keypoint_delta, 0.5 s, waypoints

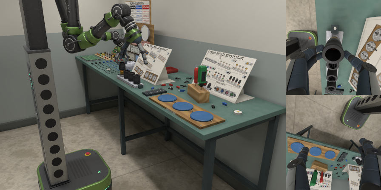R -52 251 1237, -3 99 14, -83 -10 55, 126, tips 0 -75 146, 12 74 147, -12 74 147. L -181 442 2023, -3 100 -1, 89 3 45, 47, tips 0 33 145, 12 -31 146, -12 -32 147. Base. Camera 1380, -1 34 94, 100 2 0

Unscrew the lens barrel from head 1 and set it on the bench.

R500500500t500500500i500500500m500500500 L528490571489501484507501519t500485497i500511498m500512498 B500500500
